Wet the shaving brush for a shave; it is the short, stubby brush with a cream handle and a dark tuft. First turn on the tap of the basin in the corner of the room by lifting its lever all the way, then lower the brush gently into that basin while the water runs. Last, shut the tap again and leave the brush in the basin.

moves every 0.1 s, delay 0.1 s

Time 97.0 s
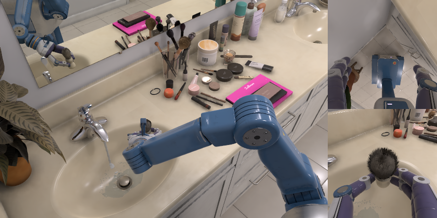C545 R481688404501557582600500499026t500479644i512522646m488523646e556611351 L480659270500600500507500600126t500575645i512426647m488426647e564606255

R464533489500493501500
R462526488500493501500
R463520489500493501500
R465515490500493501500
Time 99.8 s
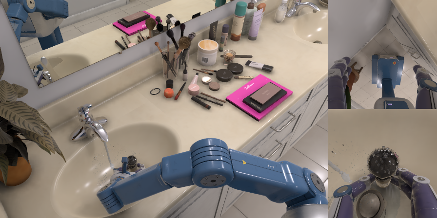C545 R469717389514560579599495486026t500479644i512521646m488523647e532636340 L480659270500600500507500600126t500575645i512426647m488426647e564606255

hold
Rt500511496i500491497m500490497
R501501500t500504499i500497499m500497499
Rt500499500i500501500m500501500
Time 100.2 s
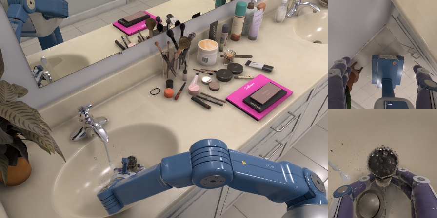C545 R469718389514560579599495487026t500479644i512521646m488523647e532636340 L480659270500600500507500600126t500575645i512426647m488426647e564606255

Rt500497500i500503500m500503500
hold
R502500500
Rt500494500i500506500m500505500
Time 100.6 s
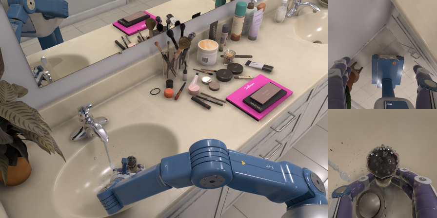C545 R469718389514560579599495487032t500476645i512524646m488526647e532636340 L480659270500600500507500600126t500575645i512426647m488426647e564606255

R502497498t500487501i500512501m500511500
R501496497
Ri500508500
Rt500496500
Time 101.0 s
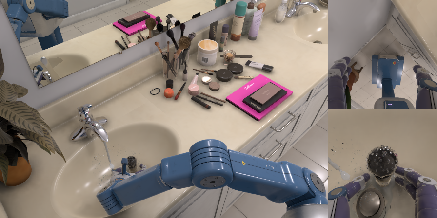C545 R469717388513560579599495487053t500465645i512534647m488535647e532636340 L480659270500600500507500600126t500575645i512426647m488426647e563606255

hold
hold
hold
hold
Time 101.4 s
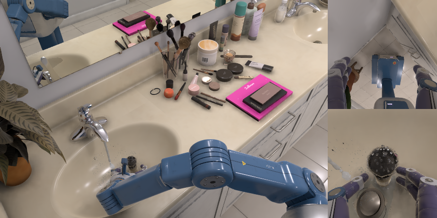C545 R469717388513560579599495487057t500462645i512537646m488537647e532636340 L480659270500600500507500600126t500575645i512426647m488426647e564606255

hold
hold
hold
hold
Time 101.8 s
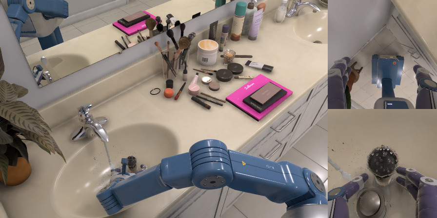C545 R469717388513560579599495487057t500462645i512537646m488537647e532636340 L480659270500600500507500600126t500575645i512426647m488426647e564606255

hold
hold
hold
hold
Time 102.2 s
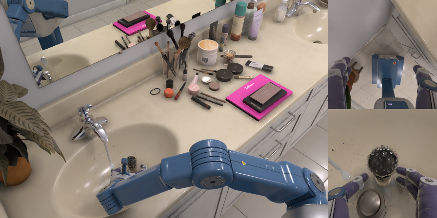C545 R469717388513560579599495487057t500462645i512537646m488537647e532636340 L480659270500600500507500600126t500575645i512426647m488426647e564606255

hold
hold
hold
hold
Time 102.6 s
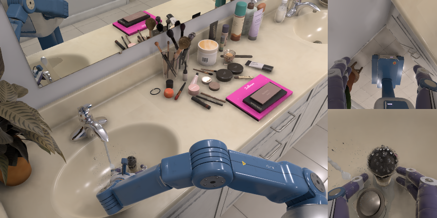C545 R469717388513560579599495487057t500462645i512537646m488537647e532636340 L480659270500600500507500600126t500575645i512426647m488426647e564606255

hold
hold
hold
hold
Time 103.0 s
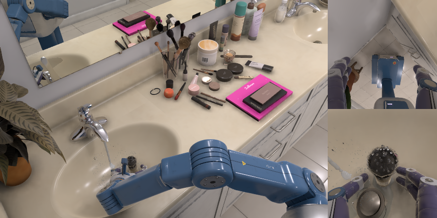C545 R469717388513560579599495487057t500462645i512537646m488537647e532636340 L480659270500600500507500600126t500575645i512426647m488426647e564606255

hold
hold
hold
hold
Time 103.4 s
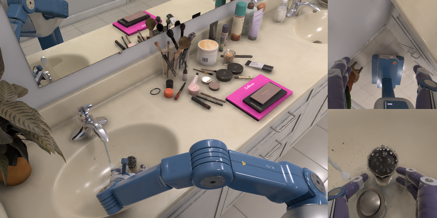C545 R469717388513560579599495487057t500462645i512537646m488537647e532636340 L480659270500600500507500600126t500575645i512426647m488426647e564606255

hold
hold
hold
hold
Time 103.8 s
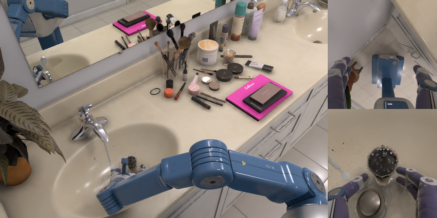C545 R469717388513560579599495487057t500462645i512537646m488537647e532636340 L480659270500600500507500600126t500575645i512426647m488426647e564606255

hold
hold
hold
hold
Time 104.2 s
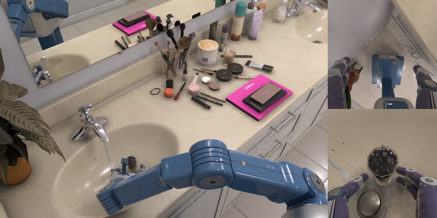C545 R469717388513560579599495487057t500462645i512537646m488537647e532636340 L480659270500600500507500600126t500575645i512426647m488426647e564606255

hold
hold
hold
hold
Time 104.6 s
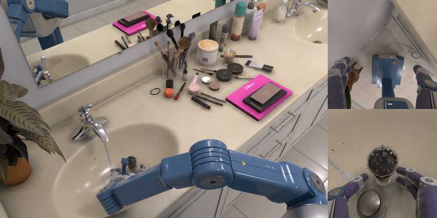C545 R469717388513560579599495487057t500462645i512537646m488537647e532636340 L480659270500600500507500600126t500575645i512426647m488426647e564606255

hold
hold
hold
hold
